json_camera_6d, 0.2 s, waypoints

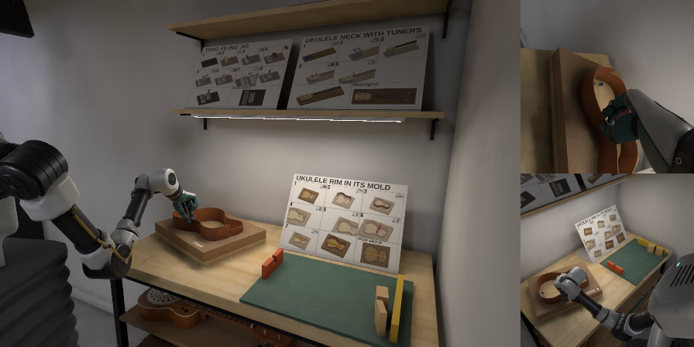R -275 180 1196, 33 92 22, 3 -24 97, 0, tips 15 39 124, 24 54 125, 6 50 124, -10 43 56, -22 42 51. Base. Camera 1414, 0 -98 -21
{"arm": {"position": [-0.275, 0.180, 1.196], "rotation": [-0.943, 0.316, 0.106, 0.028, -0.241, 0.970], "gripper": 0.000, "thumb": [0.015, 0.039, 0.124], "index": [0.024, 0.054, 0.125], "middle": [0.006, 0.050, 0.124], "ring": [-0.010, 0.043, 0.056], "little": [-0.022, 0.042, 0.051]}, "base": [0.000, 0.000, 0.000]}

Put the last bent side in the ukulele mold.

{"arm": {"position": [-0.275, 0.186, 1.197], "rotation": [-0.943, 0.317, 0.105, 0.028, -0.241, 0.970], "gripper": 0.000, "thumb": [0.015, 0.047, 0.121], "index": [0.023, 0.051, 0.124], "middle": [0.006, 0.047, 0.121], "ring": [-0.010, 0.043, 0.056], "little": [-0.022, 0.042, 0.051]}, "base": [0.000, 0.000, 0.000]}
